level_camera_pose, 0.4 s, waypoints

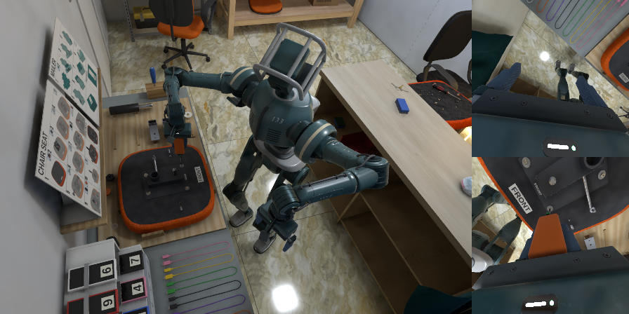R -177 1033 876, 0 100 4, -100 0 -4, 42. L 178 892 405, 0 100 0, -66 0 75, 110. Base. Camera 1277, 6 78 62, 100 -7 0
R456758469500600504400500496042 L545723351500600500434500575110 B500500500

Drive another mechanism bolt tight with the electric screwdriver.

R456747468500600504400500499032
